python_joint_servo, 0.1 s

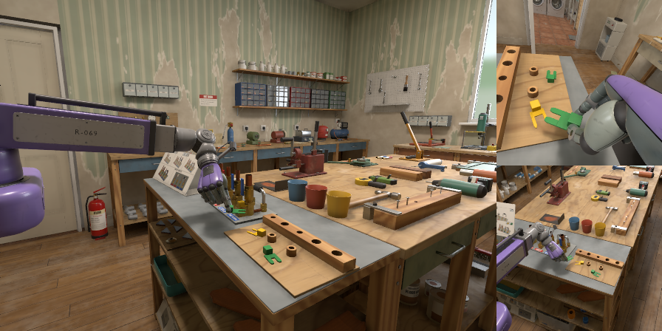R joints 5 83 38 -43 -91 138, 559 -193 78, 30 -28 -91, -67 -74 1, 0, tips 15 36 121, 16 64 122, 7 33 70, -8 29 64, -17 31 57. Torso joints 677. Base. Camera 167 -767 323, 62 77 -18, 78 -63 0
arm.servo_j([0.088, 1.447, 0.038, -0.752, -1.585, 2.400])
arm.gripper.move(0.000)
arm.move_thumb(0.015, 0.036, 0.121)
arm.move_index(0.016, 0.064, 0.122)
arm.move_middle(0.007, 0.033, 0.070)
arm.move_ring(-0.008, 0.029, 0.064)
arm.move_little(-0.017, 0.031, 0.057)
torso.move(0.677)
base.move(0.000, 0.000, 0.000)

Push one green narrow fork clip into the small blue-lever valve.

arm.servo_j([-0.023, 1.452, 0.016, -0.749, -1.519, 2.320])
arm.move_thumb(0.016, 0.047, 0.117)
arm.move_index(0.018, 0.052, 0.119)
arm.move_little(-0.016, 0.031, 0.058)
